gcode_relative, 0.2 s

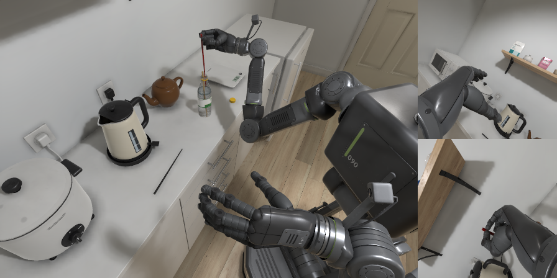R 355 -618 373, 99 14 10, 14 -99 -2, 0, tips 18 36 106, 19 53 108, 6 44 67, -10 41 60, -21 40 55. L 443 24 412, 37 -91 -18, -89 -29 -36, 96, tips 15 12 123, 21 -106 124, 4 -106 125, -13 -107 122, -28 -104 102. Camera 541 217 766, -17 -65 -74, -97 25 1

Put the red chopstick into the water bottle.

T1 G91 G1 X-2.4 Y0.8 Z-37.0
